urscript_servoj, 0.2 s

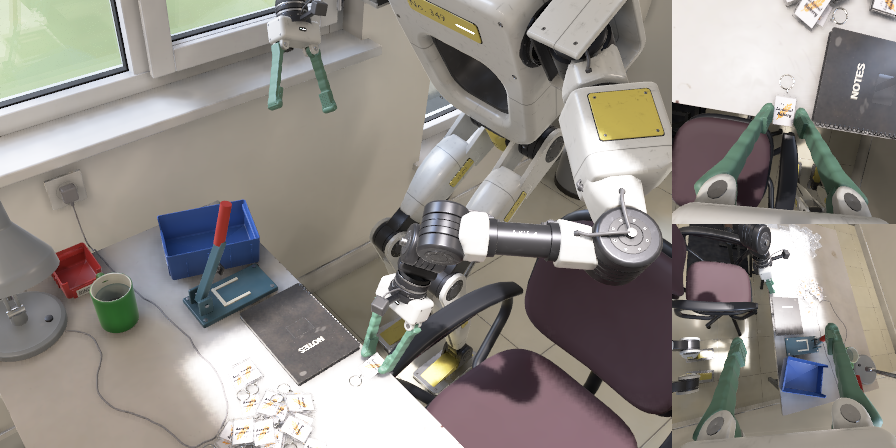R joints 116 29 -55 129 -82 -7 -91, 499 -14 374, 30 61 -73, 92 1 38, 124. L joints 81 50 -64 107 -74 -41 -47, 578 338 25, 36 1 -93, 2 -100 0, 33. Torso joints 396. Camera 1147 889 1044, -48 -58 -66, -79 61 3
servoj([2.0286, 0.5092, -0.9646, 2.2586, -1.4357, -0.1291, -1.5801]) # right
rq_move(0) # right
servoj([1.4209, 0.8809, -1.1158, 1.8723, -1.2957, -0.7154, -0.8138]) # left
rq_move(187) # left
set_torso([0.396])

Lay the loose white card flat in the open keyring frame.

rq_move(152) # left
